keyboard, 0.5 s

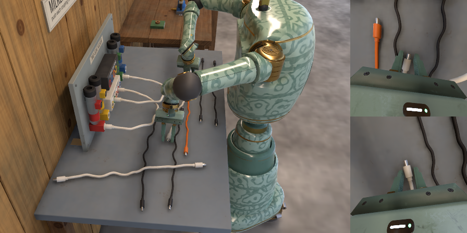R 89 968 1542, 10 91 41, 97 0 -24, 27. L -18 966 1029, -8 91 -42, -98 0 18, 27. Base. Camera 983, 1 64 77, 100 -1 0

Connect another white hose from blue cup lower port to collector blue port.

R> x1 L> d4 f5 w21
